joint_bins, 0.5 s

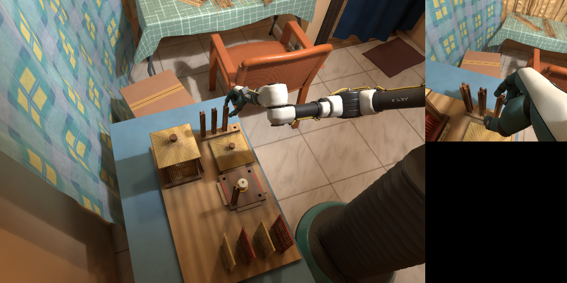R joints 20 40 85 -1 -83 103, 500 -600 252, 49 -8 -87, -16 -99 0, 24, tips 15 20 125, 15 74 125, 6 43 74, -10 40 66, -21 39 59. Torso joints 431. Base. Camera 844 -23 1100, -23 -47 -85, -91 42 1

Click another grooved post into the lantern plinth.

118 141 109 140 155 133 63 128 128 128 128 128 128 128 128 128 128 128 128 128 128 128 128 128 128 128
